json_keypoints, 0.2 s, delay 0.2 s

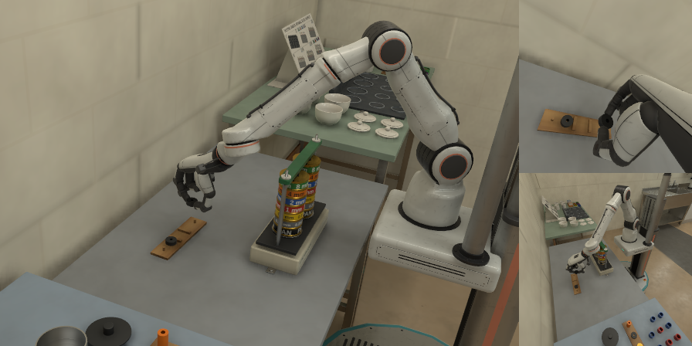R 679 220 856, 5 -3 -100, 92 -40 6, 13, tips 24 42 154, 25 88 156, 9 64 89, -14 60 80, -31 59 72. Base. Camera 60 1488 1688, 29 -84 -45, -93 -37 9
{"arm": {"points": [672.8, 223.1, 976.0, 664.3, 226.6, 855.2, 694.4, 213.6, 857.2], "thumb": [24.1, 41.8, 154.3], "index": [24.9, 88.0, 156.2], "middle": [8.8, 63.7, 89.0], "ring": [-14.1, 60.0, 79.7], "little": [-31.2, 59.3, 72.4]}, "base": [0.0, 0.0, 0.000]}

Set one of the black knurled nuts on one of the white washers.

{"arm": {"points": [613.6, 223.7, 1075.1, 610.0, 224.1, 954.7, 627.5, 214.5, 955.8], "thumb": [25.1, 51.0, 150.8], "index": [26.6, 79.3, 152.3], "middle": [8.9, 63.9, 88.7], "ring": [-14.3, 60.6, 79.0], "little": [-30.7, 59.4, 72.4]}}
